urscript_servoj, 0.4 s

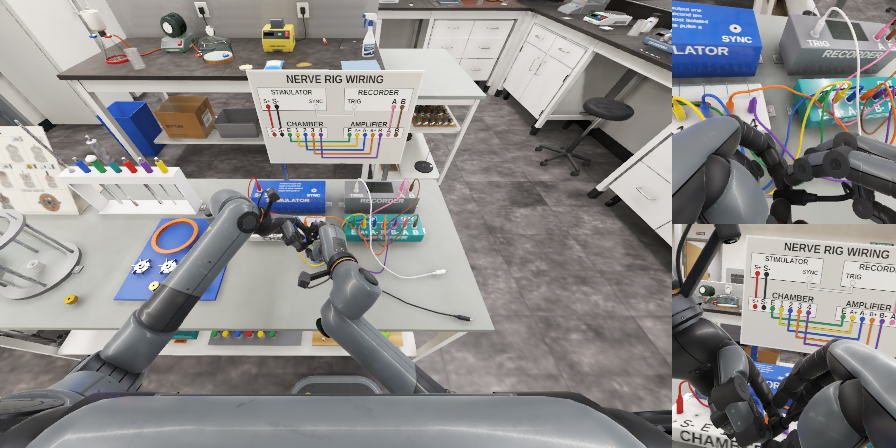R joints -8 13 -52 118 -38 -46 78, 458 66 158, 38 53 -75, 92 -14 37, 28, tips 17 25 123, 26 69 124, 6 68 125, -13 41 67. L joints 9 33 -22 120 58 -81 63, 464 75 132, -44 -67 -60, -84 6 54, 0, tips 16 -35 107, 25 -55 109, 6 -45 64, -14 -43 56. Torso joints 713. Base. Head 0 52. Camera 124 1 661, 62 0 -79, 0 -100 0
servoj([-0.1400, 0.2230, -0.9088, 2.0629, -0.6550, -0.8044, 1.3632]) # right
rq_move(182) # right
set_thumb([0.017, 0.025, 0.123]) # right
set_index([0.026, 0.069, 0.124]) # right
set_middle([0.006, 0.068, 0.125]) # right
set_ring([-0.013, 0.041, 0.067]) # right
servoj([0.1615, 0.5790, -0.3788, 2.0885, 1.0123, -1.4134, 1.0920]) # left
rq_move(255) # left
set_thumb([0.016, -0.035, 0.107]) # left
set_index([0.025, -0.055, 0.109]) # left
set_middle([0.006, -0.045, 0.064]) # left
set_ring([-0.014, -0.043, 0.056]) # left
set_torso([0.713])
set_base([0.000, 0.000, 0.0000])
set_head([-0.0002, 0.9067])

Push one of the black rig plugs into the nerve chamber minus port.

servoj([-0.1368, 0.2184, -0.9089, 2.0527, -0.6561, -0.8020, 1.3653]) # right
set_thumb([0.016, 0.025, 0.123]) # right
set_index([0.026, 0.069, 0.125]) # right
set_middle([0.006, 0.068, 0.124]) # right
set_ring([-0.013, 0.040, 0.066]) # right
set_thumb([0.018, -0.044, 0.103]) # left
set_index([0.024, -0.047, 0.104]) # left
set_ring([-0.013, -0.042, 0.057]) # left
set_base([0.000, 0.000, 0.0004])
